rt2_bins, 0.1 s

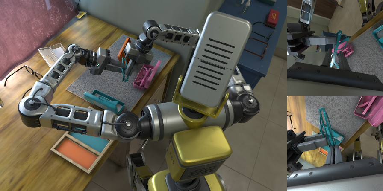R 344 149 183, -17 43 -89, -8 -90 -42, 3. L 380 176 178, -8 -90 -42, 4 42 -91, 22. Base. Camera -368 340 961, 58 -22 -78, -24 -97 10

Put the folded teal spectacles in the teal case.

0 128 128 128 128 128 128 255 128 128 128 128 128 128 204 128 128 128
